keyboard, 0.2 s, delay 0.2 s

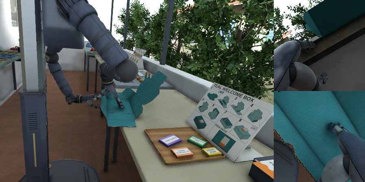R -143 405 1014, -36 91 -19, 81 40 43, 96, tips 17 -31 114, 27 144 97, 7 161 92, -18 145 97, -40 123 85. L -212 502 1228, 81 58 -8, -58 81 -4, 69, tips 17 -36 123, 19 -122 116, 1 -117 125, -14 -122 116, -32 -112 97. Base. Camera 1234, 3 28 96, 99 -11 0

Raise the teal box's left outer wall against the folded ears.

L> d2 r15 w13 k3 e7 j3 ring -1 -3 -1
